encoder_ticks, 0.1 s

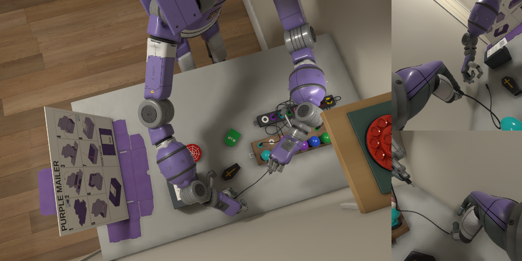R joints 67 43 -39 48 106 -48 -28, 629 -320 79, 7 55 -84, 98 11 15, 10, tips 18 29 106, 18 65 108, 7 44 74, -10 40 66. L joints 77 0 -49 60 75 -42 -59, 615 -181 183, 38 -40 -83, -7 89 -46, 0, tips 13 -36 124, 16 -55 126, 6 -45 63, -10 -43 56. Torso joints 466. Base. Camera 534 -462 1181, -18 15 -97, 60 80 1
2805,2538,1610,2596,3260,1498,1724,10,18,29,106,18,65,108,7,44,74,-10,40,66,2921,2046,1496,2734,2906,1566,1373,0,13,-36,124,16,-55,126,6,-45,63,-10,-43,56,466,0,0,2048

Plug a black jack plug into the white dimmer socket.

2841,2580,1490,2682,3060,1570,1901,11,18,29,106,18,65,108,7,44,74,-10,40,66,2925,2053,1484,2750,2875,1565,1414,0,17,-54,118,19,-38,119,6,-45,63,-10,-42,56,466,0,0,2048
